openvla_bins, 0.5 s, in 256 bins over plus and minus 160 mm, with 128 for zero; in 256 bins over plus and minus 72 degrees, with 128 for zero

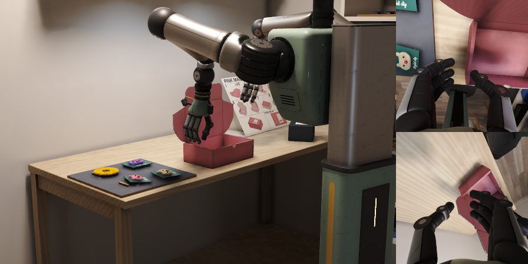R 203 -143 2310, -23 97 -4, 11 -1 -99, 30, tips 0 -25 145, 23 23 147, 0 23 146, -23 23 147. L 5 19 2047, -7 96 28, 71 -15 69, 31, tips 0 26 145, 23 -23 146, 0 -23 146, -23 -23 146. Base. Camera 563, -1 -98 -21

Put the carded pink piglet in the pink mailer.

128 128 128 128 128 128 61 128 128 128 128 128 128 128 128 128 128 128 128 98 125 104 122 84 110 97 128 135 128 128 120 128 128 120 128 128 121 128 128 128 128
